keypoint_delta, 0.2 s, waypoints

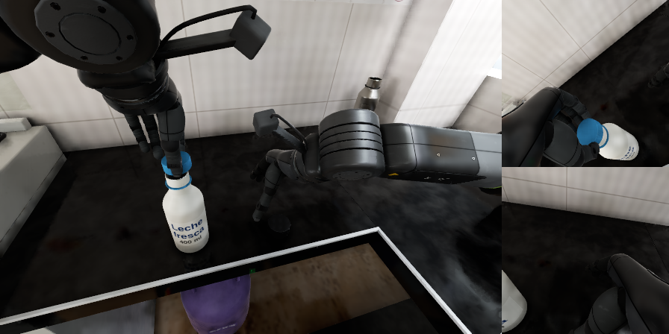R 23 312 309, -44 89 -6, 0 7 100, 96, tips 15 -12 123, 21 106 124, 4 106 125, -13 106 121, -28 104 102. L -105 192 260, 0 100 0, 27 0 -96, 34, tips 15 -23 124, 21 -71 125, 4 -72 125, -12 -65 122, -28 -67 109. Camera 407, 2 62 78, 100 -3 0

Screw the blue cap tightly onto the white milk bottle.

R498489497466465482429459479t500500500i500500500m500500500r500500500l500501500 L499500499495500516503499488t502472491i500517496m500510497l500500500
